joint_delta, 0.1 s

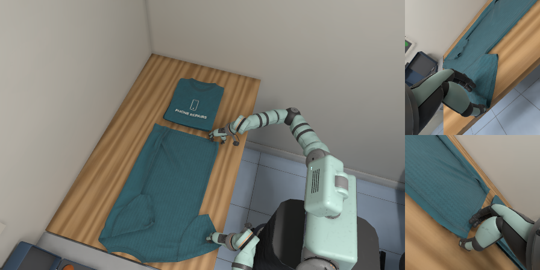R joints 49 74 -25 111 81 -86 68, 580 -325 837, 0 0 -100, 100 0 0, 38, tips 13 14 104, 17 64 105, 4 64 105. L joints 73 68 -55 142 84 -114 124, 451 159 838, 0 0 -100, -100 0 0, 41, tips 12 -12 104, 18 -66 105, 3 -67 105. Torso joints 130. Base. Camera 493 461 2061, 12 -54 -83, -96 -28 5

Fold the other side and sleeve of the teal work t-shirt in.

R493497501502488507500501t500499500i500500500m500500500 L493497497498489502498499t500499500i500500500m500500500 B500500500
